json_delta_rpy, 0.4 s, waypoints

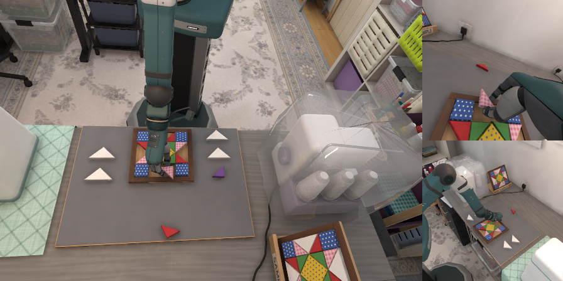R 595 157 56, 3 27 -96, 99 -11 0, 5, tips 15 34 124, 16 62 126, 7 44 68. Base. Camera 937 280 782, -56 -1 -83, -23 96 14

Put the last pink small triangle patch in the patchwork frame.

{"arm": {"position": {"x": 0.8, "y": -2.7, "z": -0.4}, "rotation": {"roll": 0.1, "pitch": 0.0, "yaw": -0.5}, "grip": 0.00, "thumb": {"thumb_x": 0.5, "thumb_y": 3.8, "thumb_z": -1.0}, "index": {"index_x": 0.5, "index_y": -3.8, "index_z": -0.9}, "middle": {"middle_x": -0.1, "middle_y": 0.0, "middle_z": 0.3}}, "base": {"forward": 0.2, "left": 0.0, "turn_left": 0.0}}
